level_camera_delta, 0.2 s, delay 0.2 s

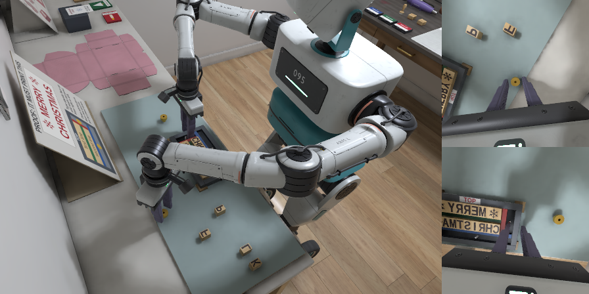R -61 792 752, 0 100 0, -51 0 86, 30. L -109 785 434, 0 100 0, -39 0 -92, 38. Base. Camera 1626, 5 75 65, 100 -7 0

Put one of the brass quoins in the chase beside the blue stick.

R500500500 L499500499500500500483 B500500500
